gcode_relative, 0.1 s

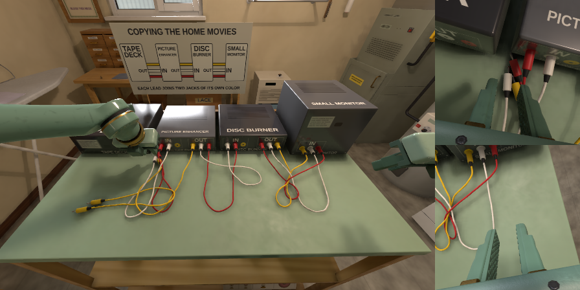R 427 -378 174, 45 -1 -89, 0 -100 1, 22. L 587 231 64, 44 2 -90, 5 -100 0, 26. Base. Head 0 41. Camera 179 0 452, 75 0 -66, 0 -100 0

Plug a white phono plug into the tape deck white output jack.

T2 G91 G1 X-7.6 Y-1.1 Z-3.6 A0.0 B0.0 C2.0 S11.6
